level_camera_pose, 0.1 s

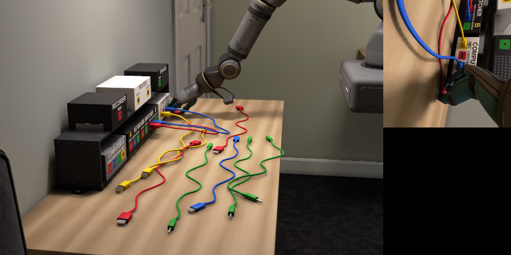R -46 394 1547, -34 74 58, -86 0 -50, 10, tips 12 24 104, 12 57 106, 5 36 62. Base. Camera 1165, 0 28 96, 100 1 0
R489599637466574558414500450010t500500500i500500500m500500500 B500500500

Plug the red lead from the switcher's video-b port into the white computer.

R489599637466574558413500450000t501505500i501492500
